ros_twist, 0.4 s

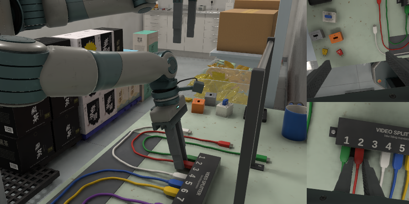R 683 107 837, 26 0 -97, 0 -100 0, 20. L 582 398 1119, 0 0 -100, 0 -100 0, 128. Camera 876 -518 1256, -38 85 -36, 91 41 1

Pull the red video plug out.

right_twist: {linear: {x: 0.001, y: 0.001, z: 0.001}, angular: {x: 0.00, y: 0.00, z: 0.00}}
right_gripper: {position: 0.000}
left_twist: {linear: {x: 0.000, y: 0.000, z: 0.000}, angular: {x: 0.00, y: 0.00, z: 0.00}}
left_gripper: {position: 0.128}
